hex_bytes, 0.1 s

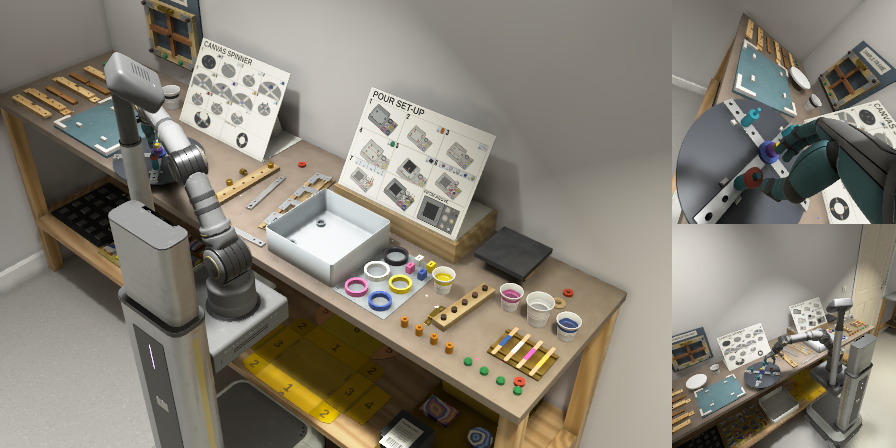R -573 1246 2042, 0 100 0, -22 0 98, 31, tips 13 17 104, 20 61 105, 5 61 105. Base. Camera 2248, 0 61 79, 100 1 0

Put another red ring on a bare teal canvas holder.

8008008008008008009BB800800800800800800800800800800800800
